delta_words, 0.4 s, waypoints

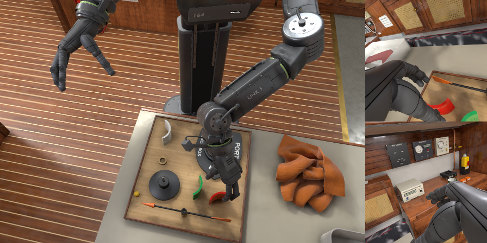R -197 430 375, 30 63 -71, -89 -10 -45, 81, tips 13 -10 103, 18 89 104, 3 90 105, -11 90 102, -24 88 86. L 85 729 254, -18 97 -15, -62 0 78, 61, tips 13 -2 106, 20 -75 105, 5 -77 105, -8 -34 55, -18 -32 50. Base. Camera 842, -1 85 53, 100 1 0

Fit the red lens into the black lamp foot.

R right 0 tipaway 0 L left 3 down 19 near 3 tipaway 0 close 26t500490498i500519500m500519500r500500500l500500500
